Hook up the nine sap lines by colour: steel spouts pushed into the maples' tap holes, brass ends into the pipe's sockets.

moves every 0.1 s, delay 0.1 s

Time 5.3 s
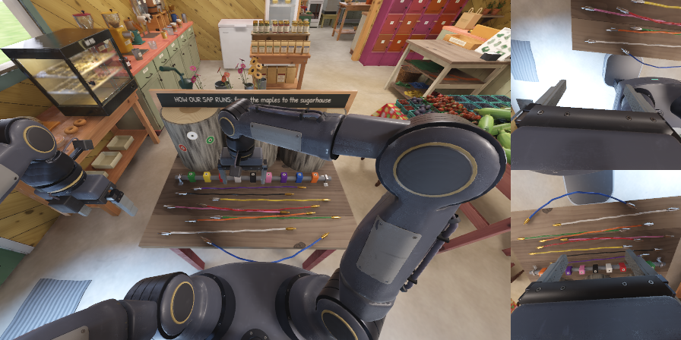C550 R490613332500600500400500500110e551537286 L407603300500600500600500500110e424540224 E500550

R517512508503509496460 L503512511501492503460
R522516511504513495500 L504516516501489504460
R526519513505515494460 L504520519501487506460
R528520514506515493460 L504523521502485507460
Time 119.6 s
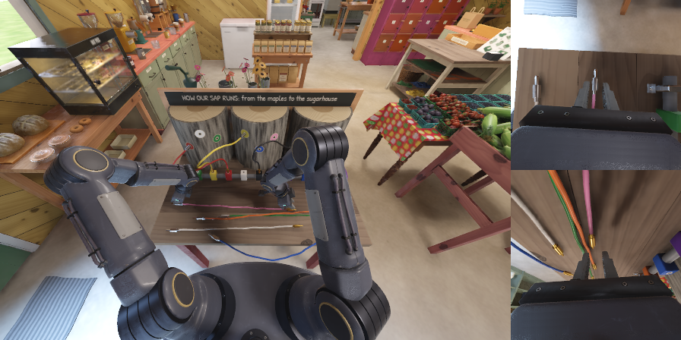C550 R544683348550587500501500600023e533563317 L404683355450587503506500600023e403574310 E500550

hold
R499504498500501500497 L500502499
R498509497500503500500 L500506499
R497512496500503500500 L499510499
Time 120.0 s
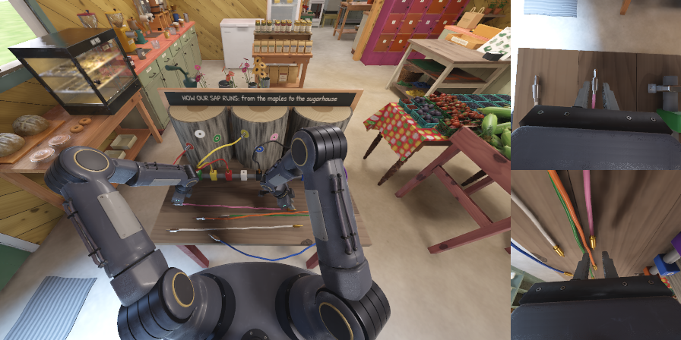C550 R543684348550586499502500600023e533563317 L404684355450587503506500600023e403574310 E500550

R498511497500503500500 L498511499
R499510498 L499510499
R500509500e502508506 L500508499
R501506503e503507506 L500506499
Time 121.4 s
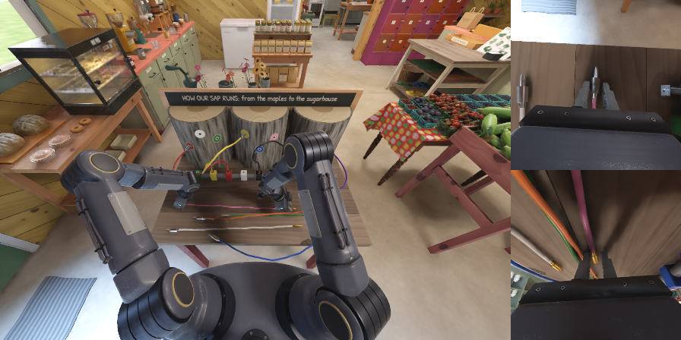C550 R543693349550586497505500600020e530571322 L403693355450587503506500600023e402581314 E500550

hold
hold
R501501500
hold
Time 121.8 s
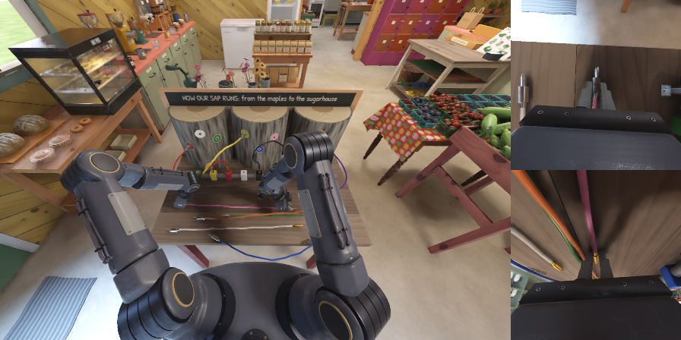C550 R543693349550586497505500600012e530571322 L403693355450587503506500600014e403581314 E500550

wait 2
R501492500 L501493499
R501483498 L501483498
R500471491501501502500 L501470493500501500500e498480485
R500465482502502504500 L501464485500503500500e497472478
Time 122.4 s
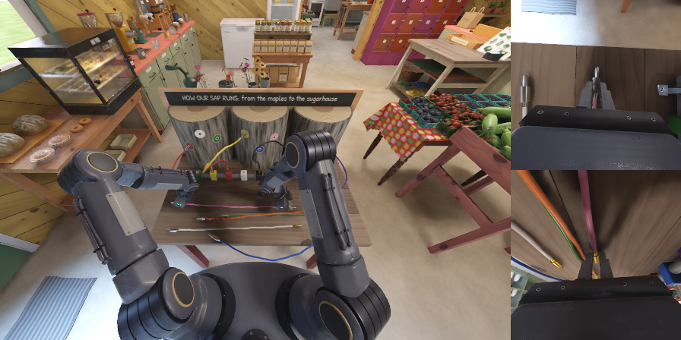C550 R543690349550586497505500600012e531568320 L403690354450587503506500600013e403578312 E500550

R499469467503503507500 L501468470500507500500e497469473
R498477457505504510500 L503474460500510501500e498468469
R496474459506505513500 L505471461500513501500
R495467468507507515500 L506463469499516500500
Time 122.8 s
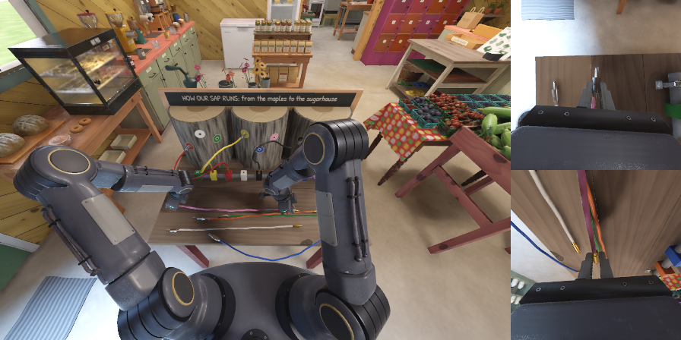C550 R542678337542591500509496599012e538554309 L404677344451587508515499599013e401565301 E500550

R494462481507507515500 L507457483499516500500
R495463493506506513500 L507460495500514500500
R496470499504504510500 L505468501500510500500
R497480500502503507500 L503479501500507500500
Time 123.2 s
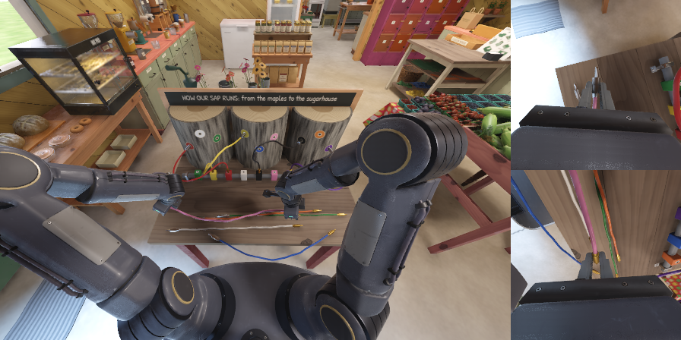C550 R539662329522597507520488597012e553540291 L406661337453586519537500593013e405550284 E500550

R498490500 L502489500
L501496499
hold
R500499499501500500500
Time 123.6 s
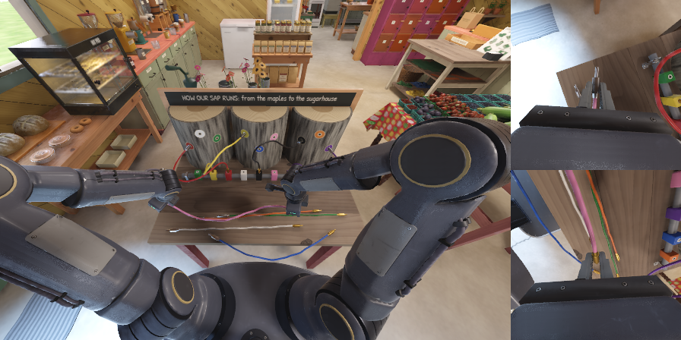C550 R538657329517598508523488597012e558538286 L407655337455586522543500591013e407547278 E500550

hold
hold
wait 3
L500500499
R501500499
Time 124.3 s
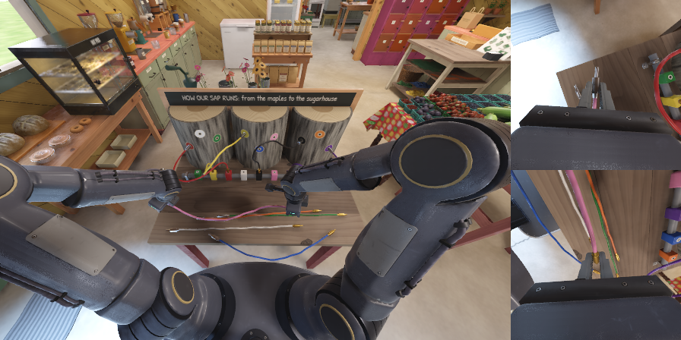C550 R538657328517598509523487596012e558538285 L407655337455586522542500591013e407547278 E500550

hold
hold
hold
B500496500
B500486500
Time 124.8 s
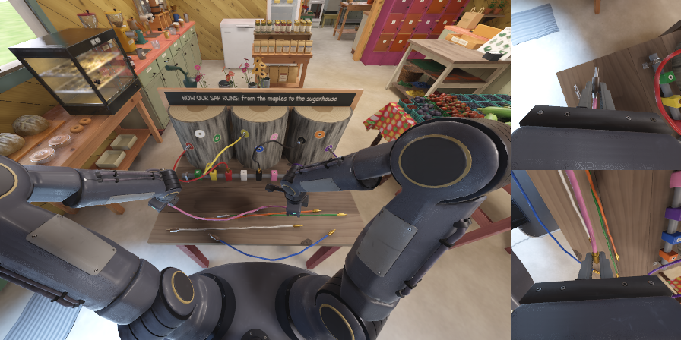C550 R538657328517598509523487596012e558538285 L407656337455586522542500591013e407547279 E500550

B500472500
R504500499500500501500 B499459500
B499448500
R501499499 B499440500
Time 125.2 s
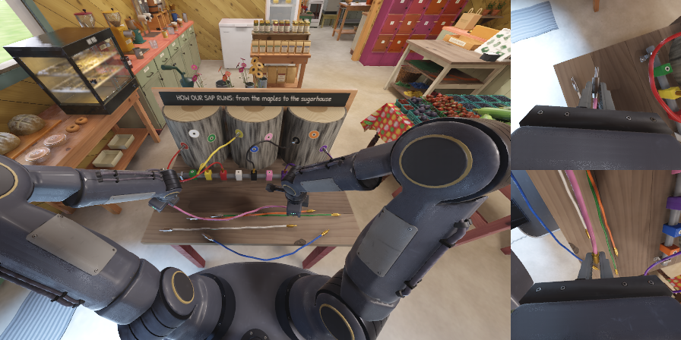C550 R539657328517598509523487596012e559538285 L408656337455587522542500591013e408547279 E500550

B500437500
B500440500
B500446500
B499455500
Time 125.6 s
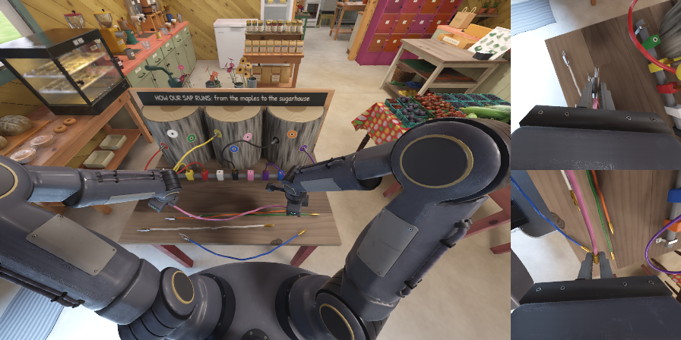C550 R538657329516598509523488596012e558538285 L406655337454586522542500591013e406547279 E500550

B499468500
B500483500
hold
hold
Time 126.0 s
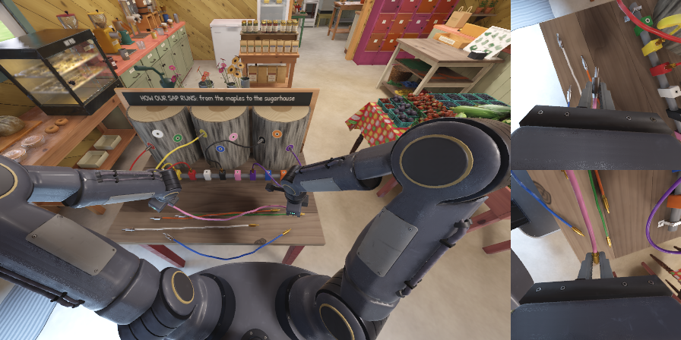C550 R538657329516598509523488596012e557538286 L406655337454586522542500591013e405547279 E500550

hold
hold
hold
hold
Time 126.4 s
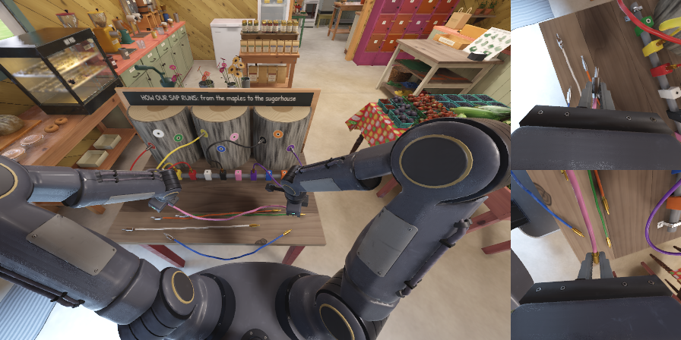C550 R538657329517598509523488596012e558538285 L407656337455586522542500591013e407547279 E500550

hold
R499499499 L501498499
R494499501501501502500 L503494500500502500500
R487500503503503505500 L506489502501504500500
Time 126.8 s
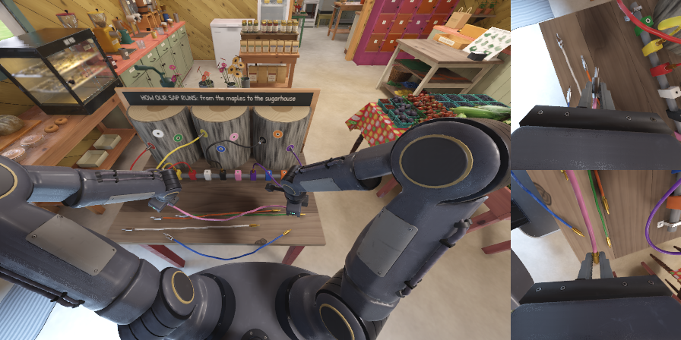C550 R537657329516598509524487596012e558538285 L407655337455586522543500590013e407546278 E500550

R478501506505505509500 L510482505501507500500
R470501508506506512500 L513476507501509500500
R464500510507507515500e491500502 L517469509502511500500
R461501511507507516500e484499501 L519466509502513501500
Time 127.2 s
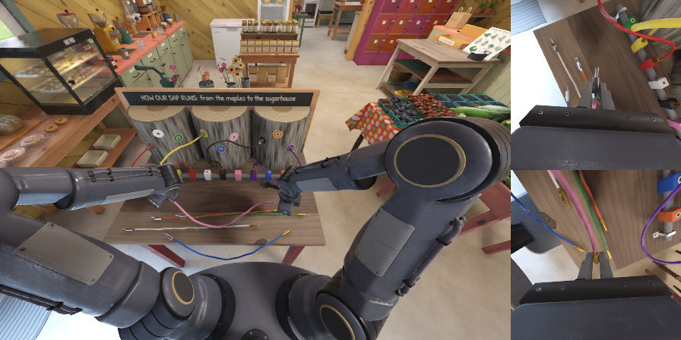C550 R528658332504599515532485593012e557538286 L411647339457586527552499585013e410543273 E500550

R459501512508508516500e478500501 L520463511502514501500
R460501514508508516500e476501502 L518466513501514501500
R462502518508508516500e477504507 L516470516501515500500
R464503524509507516500e481507514 L515475519501515500500
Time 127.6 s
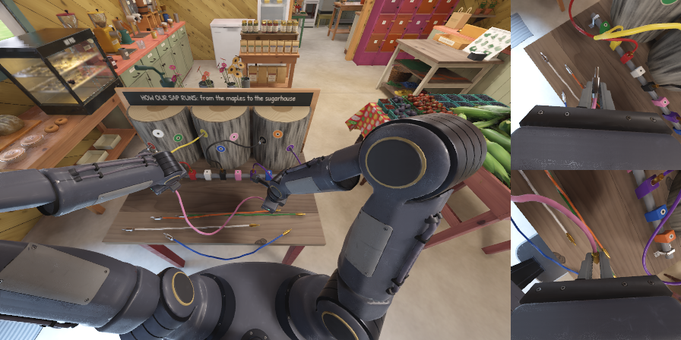C550 R508659339481594528548484586012e546538288 L420631346464585539571498571013e415538263 E500550

R466504531509507516500e488512522 L513478524501516501500
R469504539509507517500 L512481529500517501500
R473505544508506516500 L510486532500517501500
R475505549509506517500e512527542 L508489535500518501500
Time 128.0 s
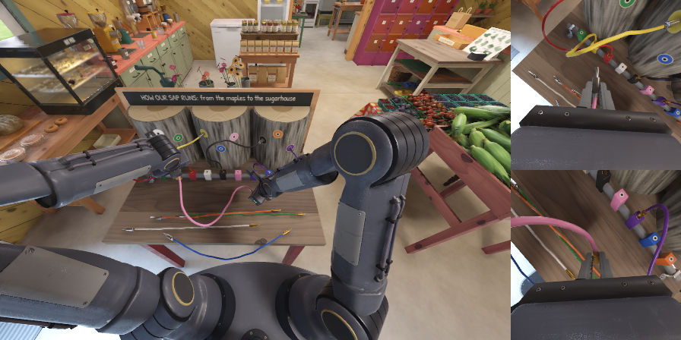C550 R497661352466585540559486580012e542543295 L424624356472584546584498555013e415539263 E500550

R477505551509506516500e516532543 L507493535500518501500
R478505551508506516500 L506495535499518500500
R478504551508505516500 L505495535499518500500
R479504551508505516500 L505495535500518501500
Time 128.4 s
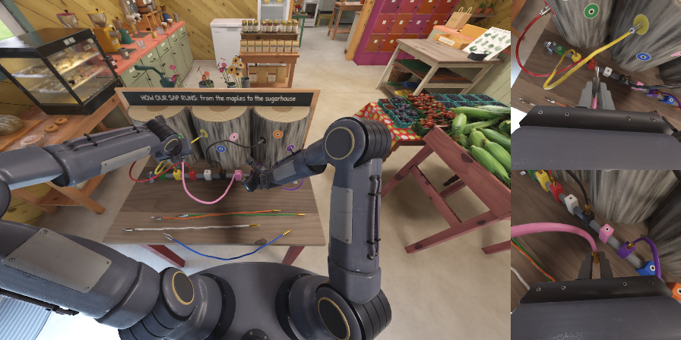C550 R486663374452570553568491573012e547555312 L427622371485585550595499531013e411543272 E500550

R481503547508505515500 L506495532500516501500
R483503542507504513500 L505496528500514500500e487518523
R487501532505503510500 L504496520500511500500e489515518
R492500521503502507500 L502498512500507501500
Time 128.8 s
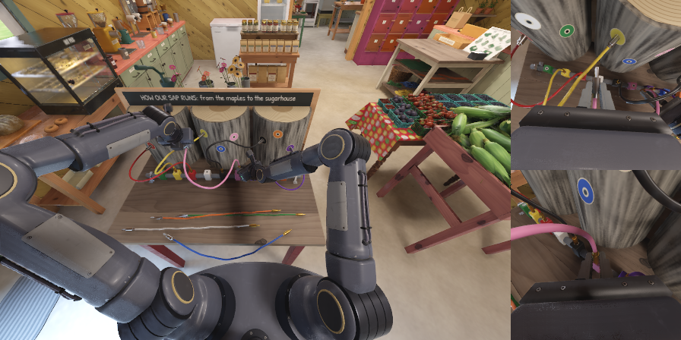C550 R478665393444554563574498567012e553573325 L428620384496585552600500509013e406549281 E500550

R497499510502501504500 L502497505500504501500
L502498501
hold
hold
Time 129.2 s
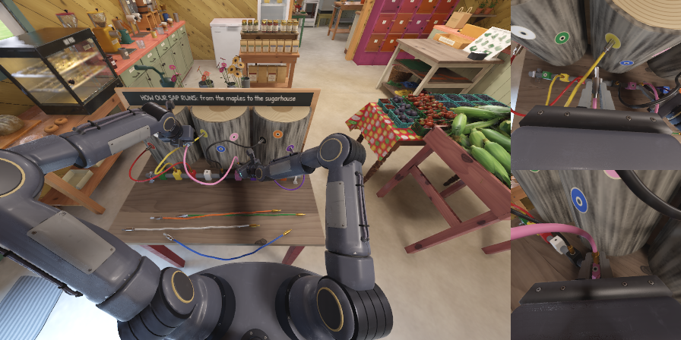C550 R477666397442550565575500566012e555579329 L429620387498585552600500503013e404552285 E500550

hold
R499505498
R497511497
R497514497
R499513498
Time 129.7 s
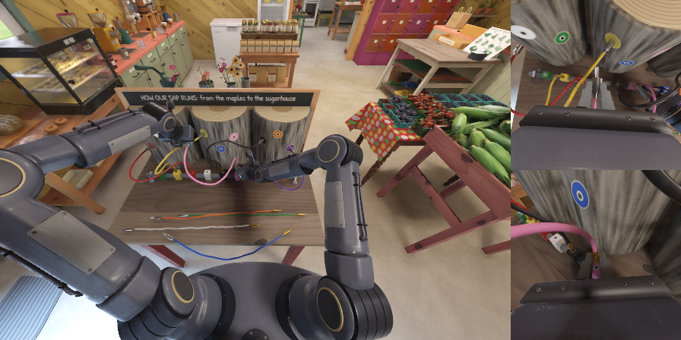C550 R476669397442550565575500566012e555581330 L429620387498585552600500504013e404551285 E500550

R500512498
R501511498
R501511499
R501513499499500499500
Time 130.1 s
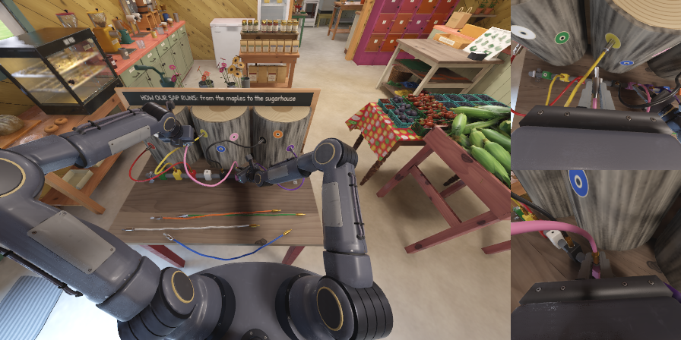C550 R476674397442550565575500566012e554585332 L429620387498585552600500504013e404552285 E500550

R502516497497500498500
R503519496496500497500
R504523495494500497500
R504526494493499496500
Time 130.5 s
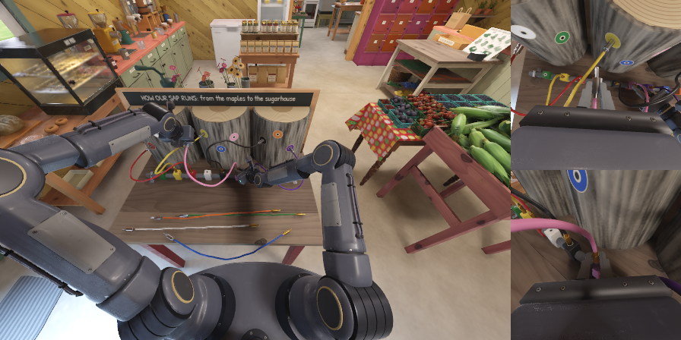C550 R475676397443550565575500566012e554588333 L429620387498585552600500504013e404552286 E500550

R504522494
hold
hold
R502510497497500498500
R501500499500500500500
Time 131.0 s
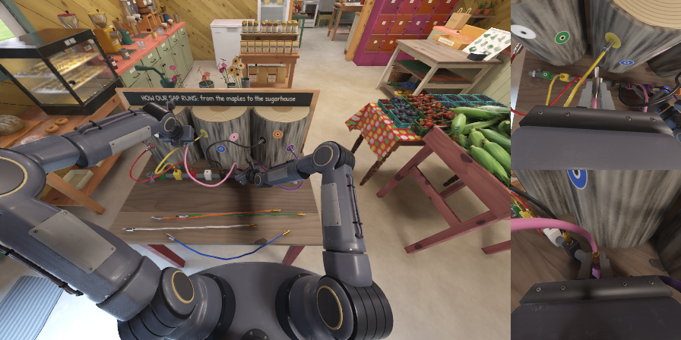C550 R475677398442550565575500567012e555590334 L429620388498585552600500504013e404552286 E500550

R500498499
R500498499500500500514
hold
R501499499
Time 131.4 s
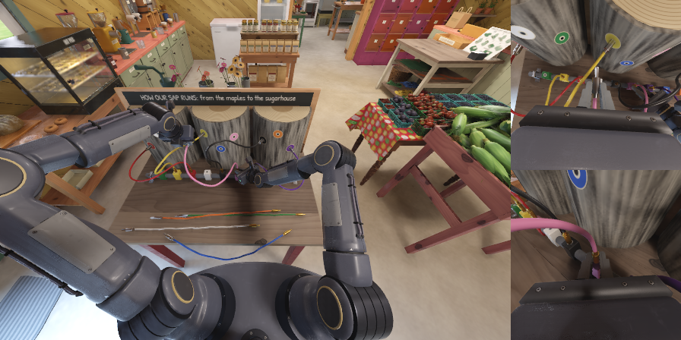C550 R475677397442550565575500567012e555589333 L429620387498586552600500504013e404552285 E500550

hold
R501500498
R503498496
R505495494
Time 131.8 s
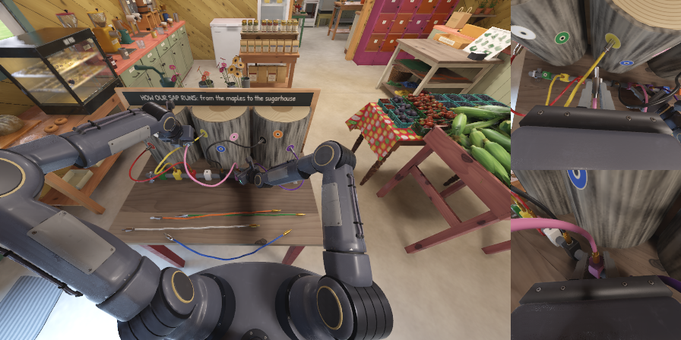C550 R475677397442550565575500567026e555589333 L429620387498585552600500504013e404551284 E500550

R510491490
R512489486500500500497e508485494
R511485487e507482492
R508480490e506481491
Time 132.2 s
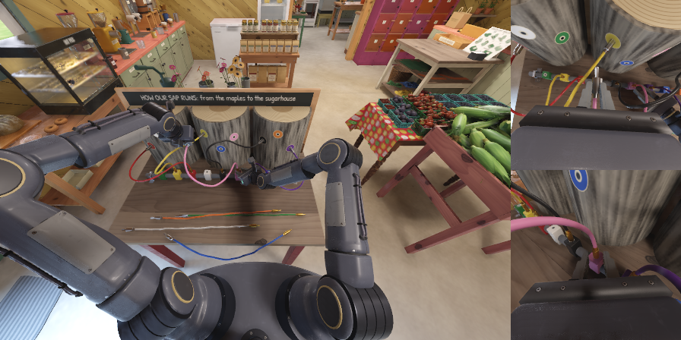C550 R479674393442550565575500566026e558585331 L429620387498585552600500504013e404551284 E500550

R509470490e509473486
R511460487e511465480
R513453484e513460474
R515451480500499499500
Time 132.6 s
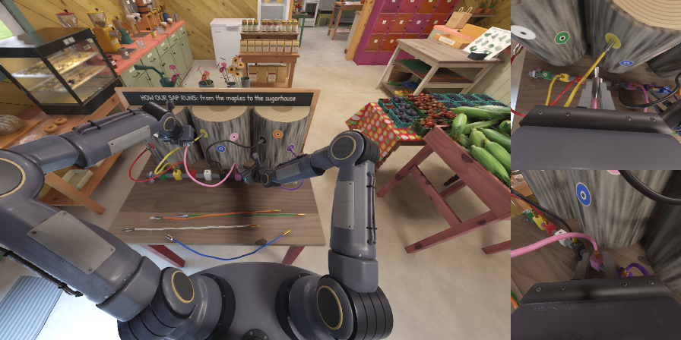C550 R483660388442550565575500566023e563569322 L429620387498585552600500504013e404551284 E500550

R518459470498498496500
R520472460496497492500 L502500499
R521486451494496489500 L508499500500498500500
R521498447493494487500 L516499501500496500500
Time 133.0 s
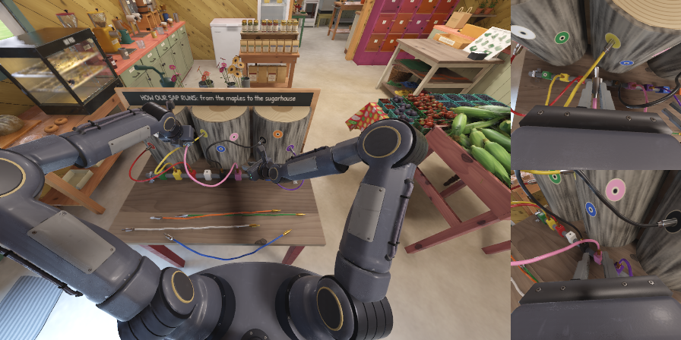C550 R490645377444555562573498568023e566555310 L429620387498586552600500504013e404552285 E500550

R522503444492494486500 L528499504500493500500
R522503445492494486500 L538500505500491500500
R521503448492495487500 L546500506500489500500
R519503454493495488500 L550499507500488500500
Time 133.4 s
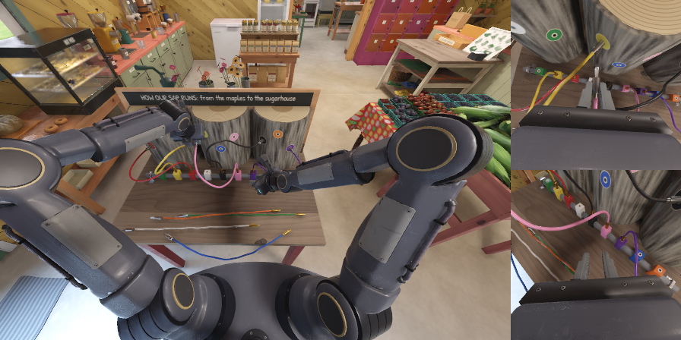C550 R500645352452572550565491575023e564540289 L442620389492586551599500515013e412551293 E500550

R514502464495496490500 L552499507500488500500e529508533
R510501476497497493500 L552500507500488500500
R505500488 L551501507500488499500
L551502508500488499500
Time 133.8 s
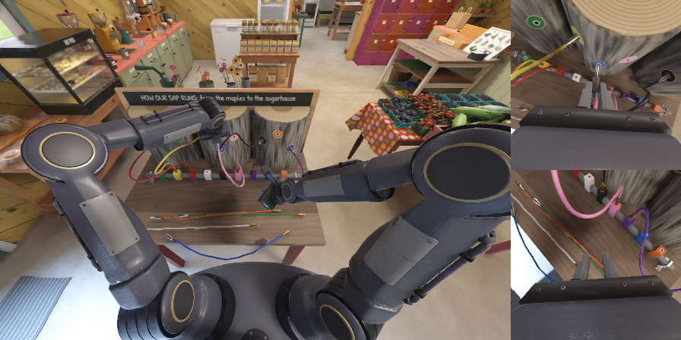C550 R505646340459580543561488579023e561536280 L461620392484586549595500530013e422554304 E500550

L547510511500488500500
L540520514500490500500
L525529516500493500500
L510531515500496500500e515524521
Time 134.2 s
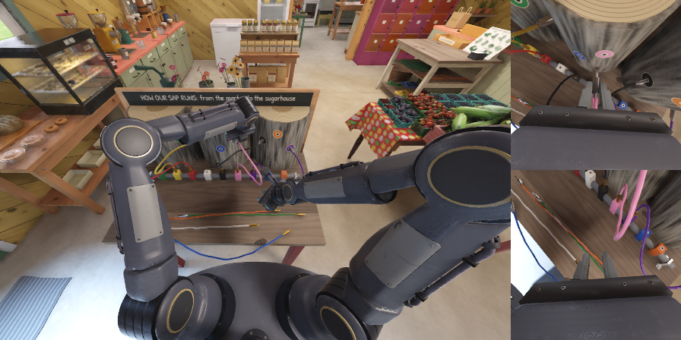C550 R505646338459581543560488579023e560536279 L480625397477586545589500545013e439560316 E500550

L501526512e505519515
L498518508
L497508503
hold
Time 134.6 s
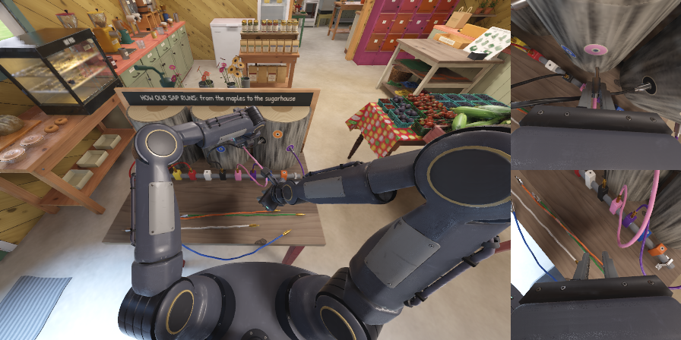C550 R505646338459581543560488579023e560536279 L483636402475587544587501549013e444568322 E500550

hold
R500500499
hold
hold
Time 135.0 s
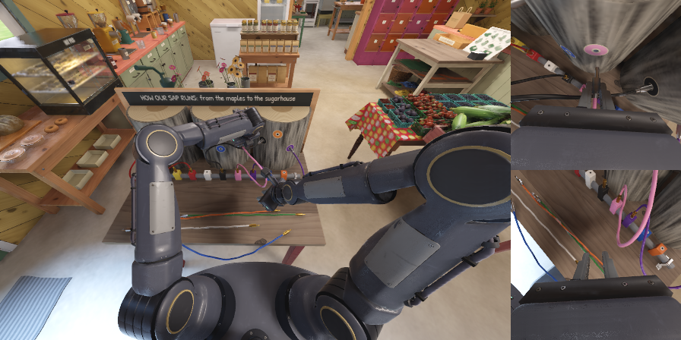C550 R505646338459581543560488579023e560536279 L482637403475587544587500549013e443568322 E500550

hold
hold
hold
R499499499
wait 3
L496499504
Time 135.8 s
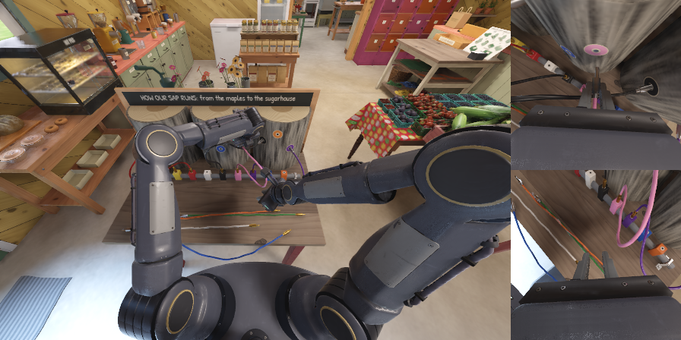C550 R505646338459581543560488579023e560536279 L482637403475587544587500549013e443568322 E500550

L491499509
L489499511
L491499510
L492499510
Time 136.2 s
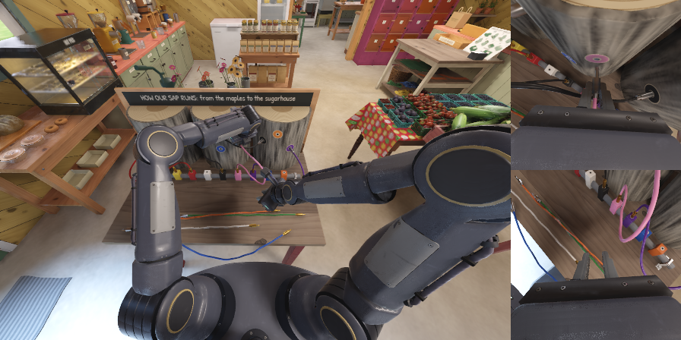C550 R505646338459581543560488579023e560536279 L479637407476587544587500548013e443570323 E500550

L492499511
L493499511
L492500512
L491499512502499501500
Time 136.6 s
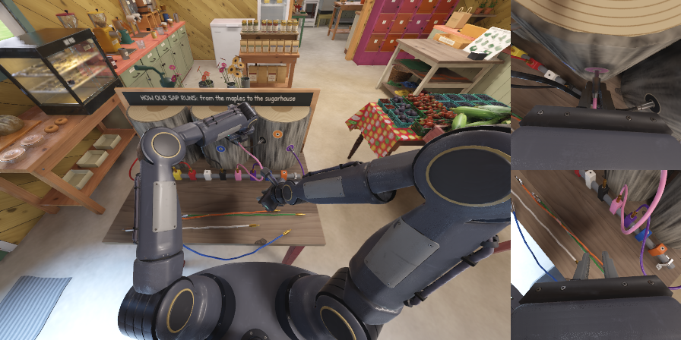C550 R505646338459581543560488579023e560536279 L476637411476587543587501549013e443572325 E500550

L489499512503499501500
L486499513504499502500
L484499514504498502500
L486499511
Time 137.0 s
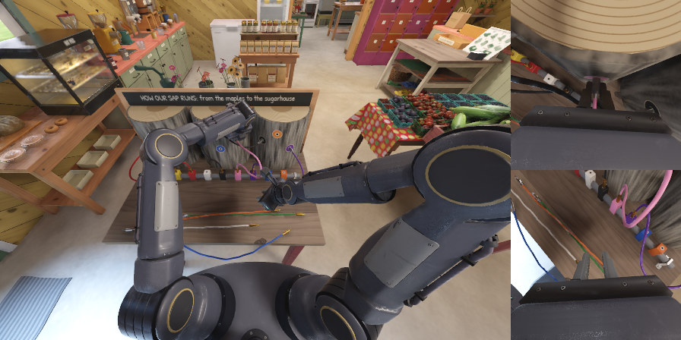C550 R505646339459581543560488579023e560536280 L474637415475587544587500549013e443573327 E500550

hold
L486499511
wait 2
R498501500499500499500 L494499505502499501500
R499502500498499499500 L501499499500500500500
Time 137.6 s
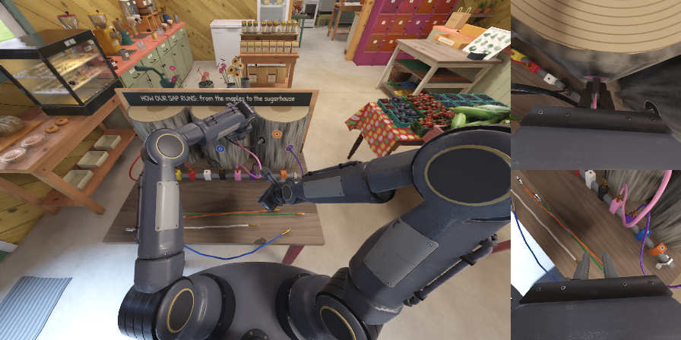C550 R504646339459581543560488579023e559536280 L474637415475587543587500549013e443574327 E500550

R499503499498498498500 L502499498
R501504497498497497500 L501499498500500500513
R501505495497496497500
R502506495496495496500 L500499499
